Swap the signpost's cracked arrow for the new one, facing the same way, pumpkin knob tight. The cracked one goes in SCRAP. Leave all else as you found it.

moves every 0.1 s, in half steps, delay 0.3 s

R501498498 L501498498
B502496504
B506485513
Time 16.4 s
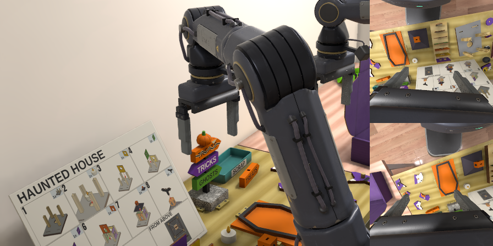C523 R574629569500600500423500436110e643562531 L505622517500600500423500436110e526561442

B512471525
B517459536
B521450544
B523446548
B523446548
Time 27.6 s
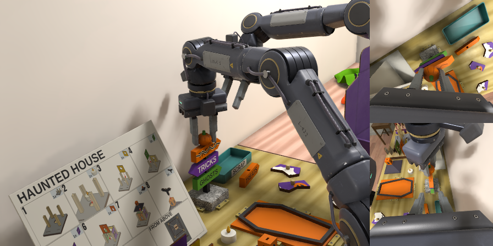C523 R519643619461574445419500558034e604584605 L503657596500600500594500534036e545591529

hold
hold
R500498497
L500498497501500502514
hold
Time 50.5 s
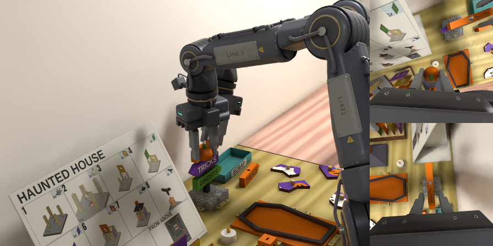C523 R507661602476591467418500558034e590583593 L502648556500600499586500552035e563569511

hold
hold
R502498499
hold
hold
R502498499502500499475
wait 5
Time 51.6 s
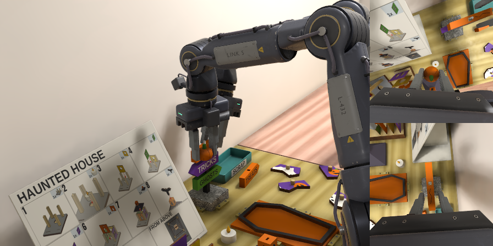C523 R507662602477592468418500558034e589583592 L502648556500600499586500552035e563569511

hold
hold
R502492499
R502478499500500500504
R502466499
R502460499
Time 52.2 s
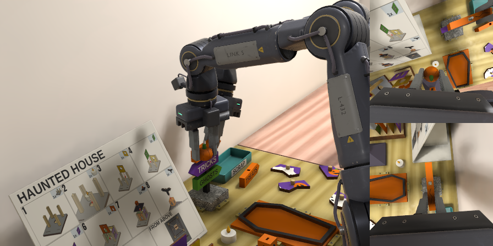C523 R507662602477592468418500558015e589583592 L502648556500600499586500552035e563569511

R502458499
R500458497
R503460503
R507468515
R516482539
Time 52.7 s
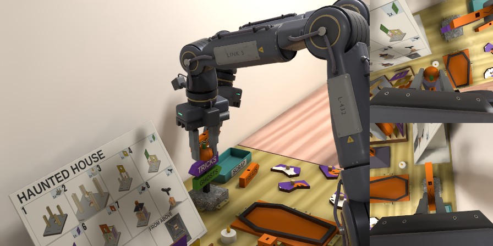C523 R507654602477592468418500558015e591581591 L502648556500600499586500552035e563569511

R526498564
R532516584
R534530590
R532548584500498500500
R529566574
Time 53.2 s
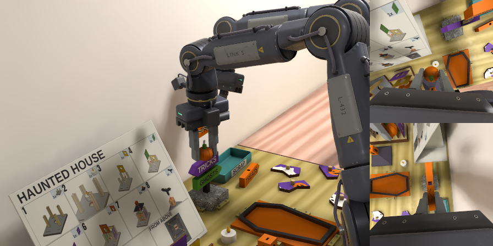C523 R510648610477592468418500558015e592581593 L502648556500600500586500552035e563569511

R525582562500496500500
R521586555501496502500
R519586549501496502500
R521584545500496500500
R517572537
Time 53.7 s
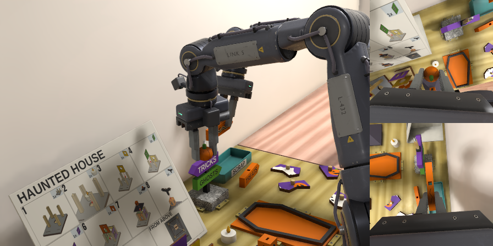C523 R517663631478591466417500556015e592592604 L502648556500600500586500552035e563569511

R510548525501498502500
R506528513
hold
R502500499502500499500
hold
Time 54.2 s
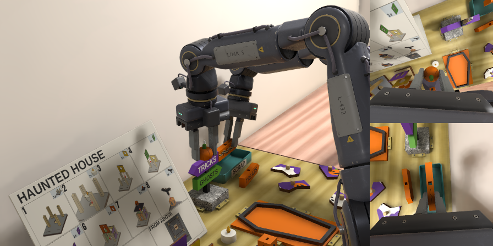C523 R522683642478591466416500554015e590604612 L502648556500600499586500552035e563569511

hold
hold
R504510499499502498500
R506522498497502497500
R506532498
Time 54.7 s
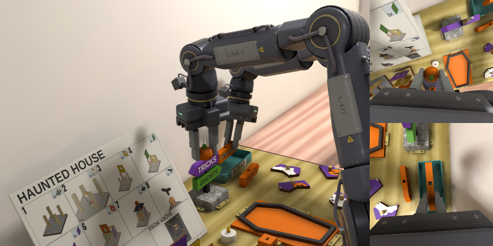C523 R522684643478592466415500553015e590605612 L502648556500600499586500552035e563569511

R503532497
R503528497502500499500
R500520497
R500514497
R500512497500500500500
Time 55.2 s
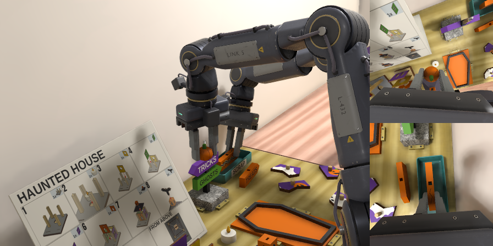C523 R523691643479592465416502554015e589608613 L502648556500600499586500552035e563569511

R502508499
hold
hold
hold
R500498497500500500512
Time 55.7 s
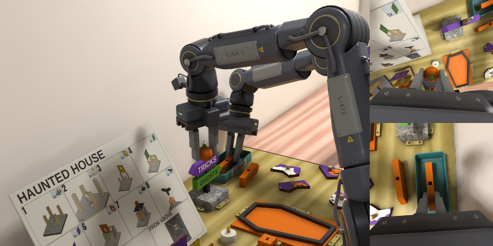C523 R523695643480592466416502554015e588611614 L502648556500600499586500552035e563569511

hold
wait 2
R502492499
R502480499
R502464496
R503452495
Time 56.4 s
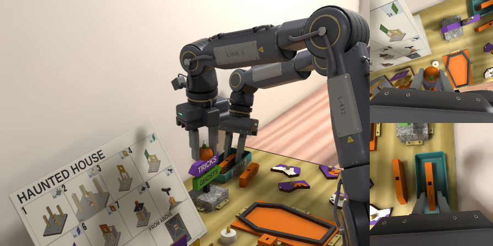C523 R523695643480592466416502554027e588611614 L502648556500600499586500552035e563569511

R516452487500498500500
R534462478500494500500
R552476469500490503500e544448498
R564488461500488503500e552448497
R556496465500488503500
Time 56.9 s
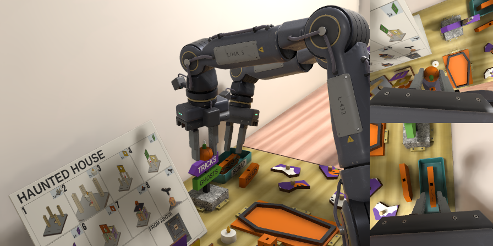C523 R523687643480592466416502554027e590605613 L502648556500600499586500552035e563569511

R543498473
R525498483500496500500
R511498491
R502498496500498500500
hold
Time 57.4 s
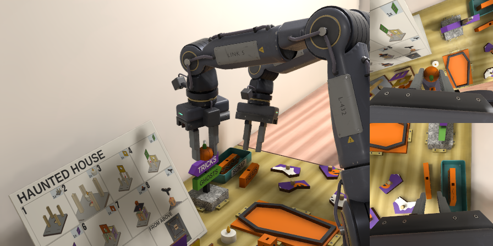C523 R537683635481591464411500546027e601593611 L502648556500600499586500552035e563569511

hold
R498510494500500500506
R496524488
R495532484
R495530484
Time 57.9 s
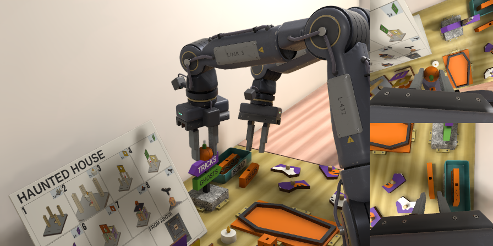C523 R539683634482591464411500545027e602592611 L502648556500600499586500552035e563569511

R495530484
R494528487
R496526488
R496522488
hold
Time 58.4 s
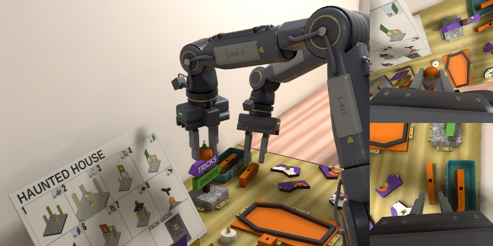C523 R537691631482591463411500545033e600595612 L502648556500600499586500552035e563569511

R499502496
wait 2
R502498499502500499475
hold
R500498497500500500500
hold
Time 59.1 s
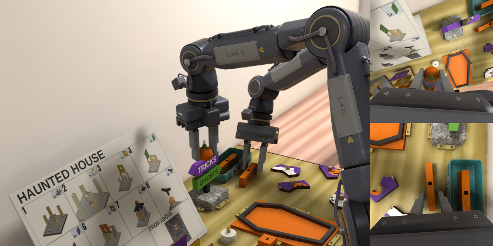C523 R536696629482591463411500545033e598597612 L502648556500600499586500552035e563569511

hold
R502498499
R502490499
R502476499
R500462497
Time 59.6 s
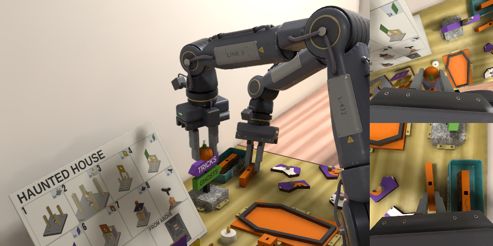C523 R536696629482591464411500545015e598597612 L502648556500600499586500552035e563569511

R499454496
R495446494
R491442489500502500500
R486432483500506500500
R480418478500508500500
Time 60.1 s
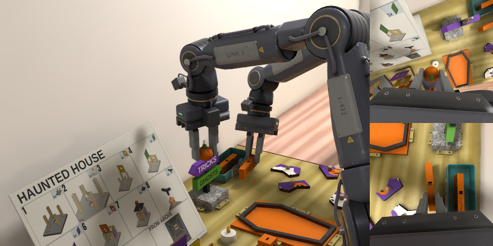C523 R536688629482591464411500545015e599593610 L502648556500600499586500552035e563569511

R474410475500508500500
R472406471500510500500
R470402470500510500500
R469402468500510500500
R460416460500508500500
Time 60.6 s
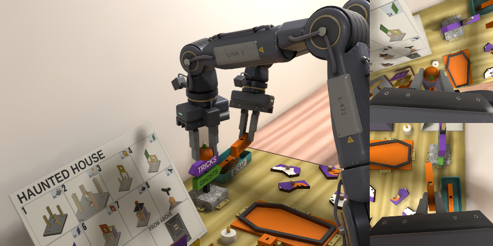C523 R531671625480591465413500549015e601585604 L502648556500600499586500552035e563569511

R447438447500506500500
R436460436500504500500
R432480432
R440496438
R453504451498500501500
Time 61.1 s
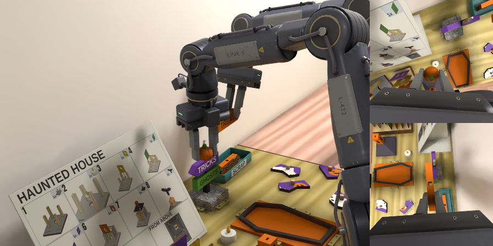C523 R520647614477592467418500557015e600578596 L502648556500600499586500552035e563569511

R472510469
R487518484
R498518494
hold
hold
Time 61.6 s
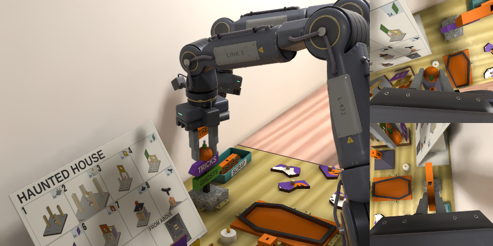C523 R507648602477591466418501557015e592580591 L502648556500600499586500552035e563569511

hold
R502502499501500502500
R502506499
R503508497503502500500
R502508499
R502508499
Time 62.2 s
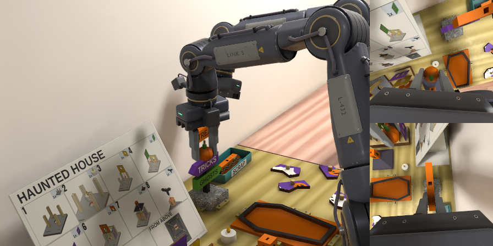C523 R507650602477591466418500557015e591581591 L502648556500600499586500552035e563569511

R502510499
R500510497
R500508497
R503508497
R503508497
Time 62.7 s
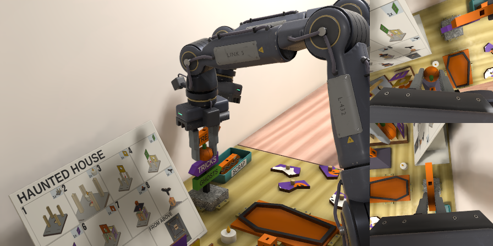C523 R507653602477592468418499558015e591581591 L502648556500600499586500552035e563569511

R502508499
R500510497
R502512499
R502510499
R502508499
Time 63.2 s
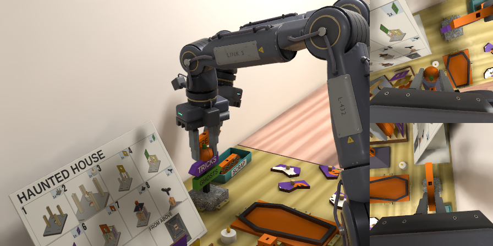C523 R507655602477592468418499558015e591581591 L502648556500600499586500552035e563569511

R502508499
R502508499
R502508499
R502508499501500502500
R502510499
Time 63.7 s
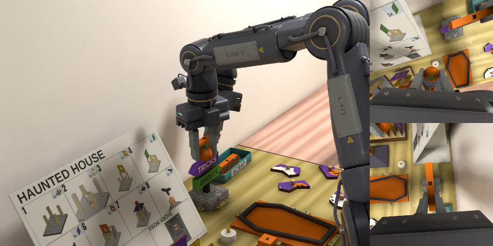C523 R507658602477592468418499558015e590582592 L502648556500600499586500552035e563569511

R502508499
R502506499
R502504499
R502504499
R502504499
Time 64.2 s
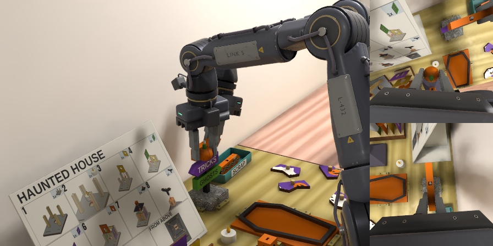C523 R507661602476592468418499558015e590582592 L502648556500600499586500552035e563569511

hold
hold
R502500499500500500519
hold
hold
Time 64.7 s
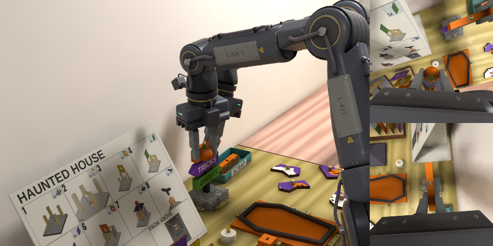C523 R507662602476591468418499558015e590583592 L502648556500600499586500552035e563569511

R502500499502500499500
hold
hold
R503490500
R508476507
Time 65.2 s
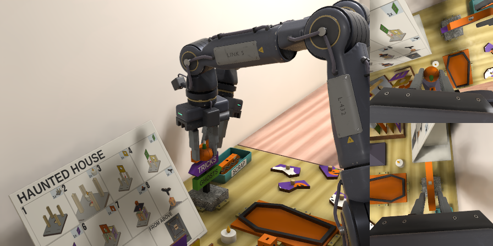C523 R507663602476592468418499558034e590583593 L502648556500600499586500552035e563569511

R513464513
R518458522498500501500
R521458532492500506500 L502500506
R526460548482500512500 L501500520
R533464560474500516500 L501498540
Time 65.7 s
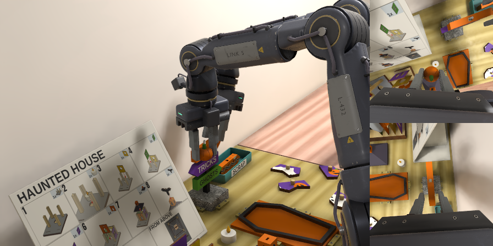C523 R509657604476592468418499558034e591582592 L502648556500600499586500552035e563569511

R538464569471498518500 L502498563
R536466564473498517500 L502498576
R526474548480500514500 L503498580
R514484524488500507500 L503498580
R506492508 L501498581503500500500
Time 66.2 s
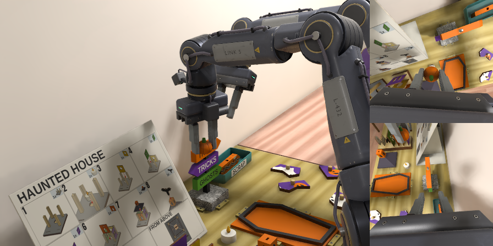C523 R516647619466580451418500557034e599584602 L502648567500600499586501552035e562573516

R502498499 L500498577
L503498570
L502504557
L502514537
L499522518
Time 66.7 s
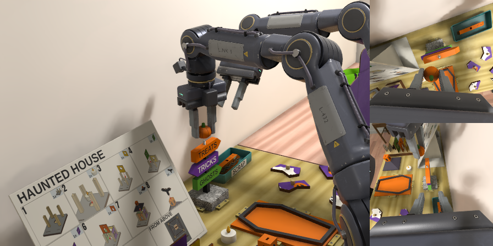C523 R519645624462574445418500557034e601588607 L502648588500600500586500552035e556585529

L501524504
L500518497
hold
hold
L500498497
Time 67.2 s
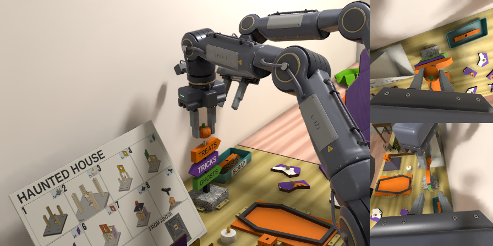C523 R519645624462575445418500557034e601588607 L503652596500600500586500552035e552593534

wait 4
R499498496
hold
hold
hold
L502500496
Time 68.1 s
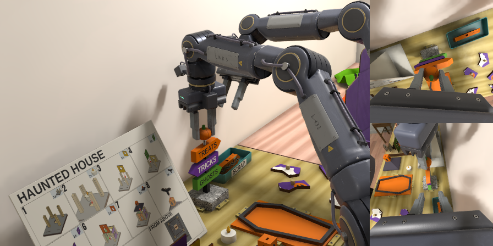C523 R519645624462574445418500557034e601588607 L503653596500600500586500552035e552593534

L502502496
L502504496
L500504497
R502498496 L500506497
L500506497
L502506496
L502506496
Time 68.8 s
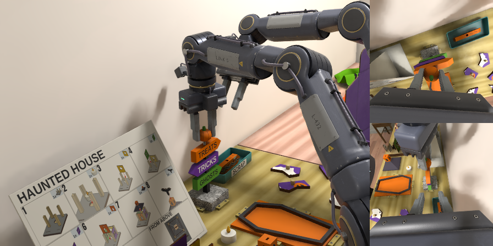C523 R519645624462575445418500557034e601588607 L503654596500600500586500552035e553593534

L500506497
L500504497
L500504497
hold
hold
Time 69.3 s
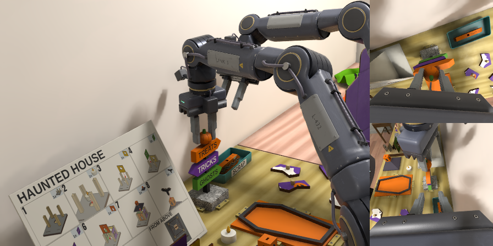C523 R519645624462575445418500557034e601588607 L503656596500600500586500552035e553594535

L500502497500522500500
L500502497500550500500
L500502497500580500500
L500502497500602500500e490500498
L500502497500614500500
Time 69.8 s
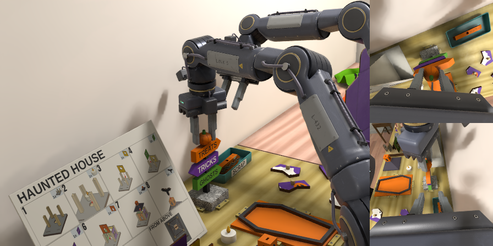C523 R519645624462575445418500557034e601588607 L503656596500600500590500543035e553594535

L500502497500618500500
L500502497500616500500
L500502497500616500500
L500502497500616500500
L500502497500614500500
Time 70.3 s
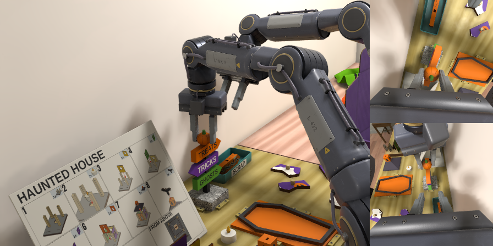C523 R519645624462575445418500557034e601588607 L503656596500600500588500452035e550592533

L500502497500614500500
L500502497500616500500
L500502497500614500500
L500502497500618500500
L500502497500616500500e487504497
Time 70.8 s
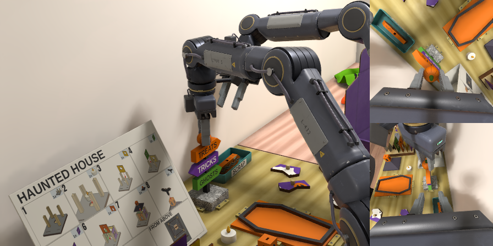C523 R519645624462575445418500557034e601588607 L503656596500600500504500400035e546591530

L500502497500616500500
L500502497500616500500
L500502497500614500500
L500502497500614500500
L500502497500614500500
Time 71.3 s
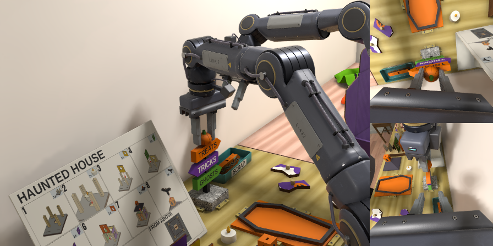C523 R519645624462575445418500557034e601588607 L503656596500600500415500447035e543590528

L502502499500616500500
L502502499500616500500
L502502499500618500500
L502502499500616500500
L502502499500614500500
